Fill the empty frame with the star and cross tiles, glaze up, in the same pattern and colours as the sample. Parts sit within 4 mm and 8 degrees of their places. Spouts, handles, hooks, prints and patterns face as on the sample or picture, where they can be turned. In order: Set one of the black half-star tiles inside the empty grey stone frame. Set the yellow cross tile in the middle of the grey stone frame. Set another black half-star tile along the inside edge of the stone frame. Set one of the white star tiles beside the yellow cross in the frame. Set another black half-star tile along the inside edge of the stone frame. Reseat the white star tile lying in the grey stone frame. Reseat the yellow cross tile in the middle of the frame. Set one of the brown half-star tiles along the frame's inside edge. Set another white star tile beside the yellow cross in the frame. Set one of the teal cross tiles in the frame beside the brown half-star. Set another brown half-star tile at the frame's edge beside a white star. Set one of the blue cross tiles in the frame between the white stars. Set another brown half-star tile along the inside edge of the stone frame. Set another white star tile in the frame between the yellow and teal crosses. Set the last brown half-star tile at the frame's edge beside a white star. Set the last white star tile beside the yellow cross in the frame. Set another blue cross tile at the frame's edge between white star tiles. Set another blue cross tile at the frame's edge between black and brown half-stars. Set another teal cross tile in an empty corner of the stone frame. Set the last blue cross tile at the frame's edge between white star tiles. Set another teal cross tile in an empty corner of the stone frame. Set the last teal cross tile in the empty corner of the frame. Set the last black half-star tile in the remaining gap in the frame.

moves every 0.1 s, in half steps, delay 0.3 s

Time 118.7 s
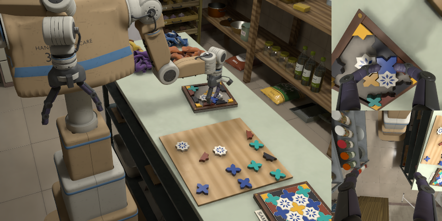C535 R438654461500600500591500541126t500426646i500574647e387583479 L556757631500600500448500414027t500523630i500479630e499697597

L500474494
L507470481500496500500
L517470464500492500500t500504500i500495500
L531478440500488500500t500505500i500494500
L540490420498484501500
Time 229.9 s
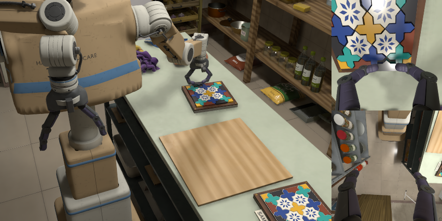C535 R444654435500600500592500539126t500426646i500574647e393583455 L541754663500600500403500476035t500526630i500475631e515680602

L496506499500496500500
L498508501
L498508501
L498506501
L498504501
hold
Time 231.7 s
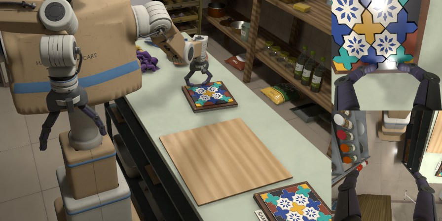C535 R444654435500600500592500539126t500426646i500574647e393583455 L541756663500600500403500474044t500531630i500470631e515680603

L555436474t500505508i500489512
L569434466t500510512
L577438462
L582442459t500507505
L577454462
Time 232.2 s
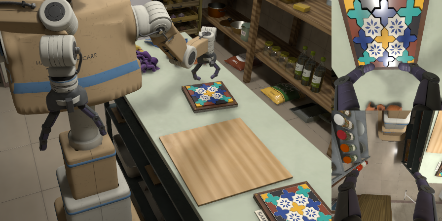C535 R444654435500600500592500539126t500426646i500574647e393583455 L551743658500600501403500475055t500534635i500463638e517681599

L568464467t500501500
L555474472t500499499
L538486481
L524492489
L511496495
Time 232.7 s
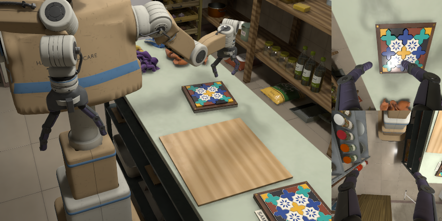C535 R444654435500600500592500539126t500426646i500574647e393583455 L572730648500600501403500475067t500542643i500459643e526677598

hold
hold
hold
hold
hold
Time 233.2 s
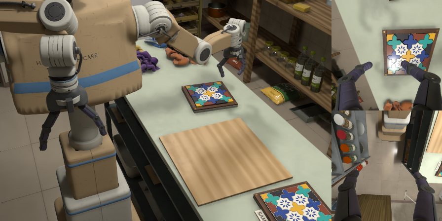C535 R444654435500600500592500539126t500426646i500574647e393583454 L577729645500600500403500475066t500541642i500459643e531675597

hold
hold
hold
hold
hold
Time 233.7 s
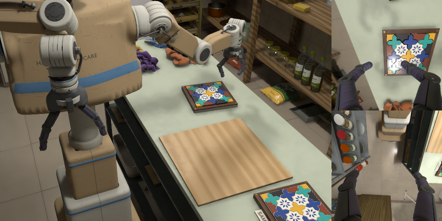C535 R444654435500600500592500539126t500426646i500574647e393583455 L577730645500600500403500475066t500541642i500459643e530675597

hold
hold
hold
hold
hold
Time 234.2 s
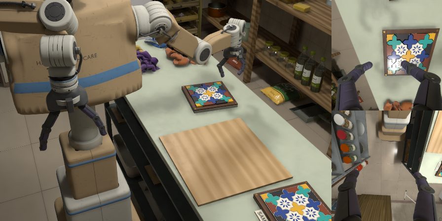C535 R444654435500600500592500539126t500426646i500574647e393583455 L577730645500600500403500475066t500541642i500459643e530675597

done
